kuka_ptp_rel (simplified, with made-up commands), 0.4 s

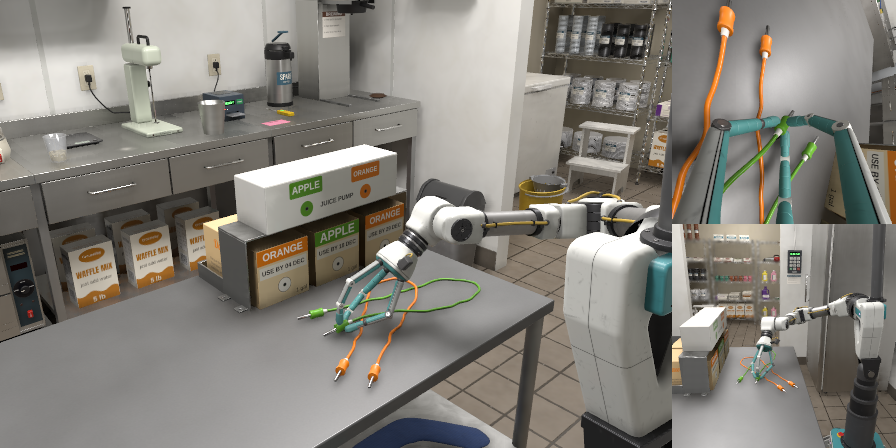R joints 74 33 -79 116 78 -49 54, 545 157 21, 6 74 -67, 90 25 37, 14, tips 0 -14 198, 10 6 197, -12 9 198. Torso joints 284. Camera -355 718 667, 79 -48 -37, -52 -85 -1

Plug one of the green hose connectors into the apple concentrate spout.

PTP_REL {A1 0.81, A2 0.04, A3 0.71, A4 0.38, A5 0.85, A6 -0.81, A7 0.42}
GRIP(0.1)
SET_thumb({thumb_x 0.0, thumb_y -4.6, thumb_z 1.8})
SET_index({index_x 9.1, index_y 4.4, index_z 4.0})
SET_middle({middle_x -6.5, middle_y 2.5, middle_z 2.6})
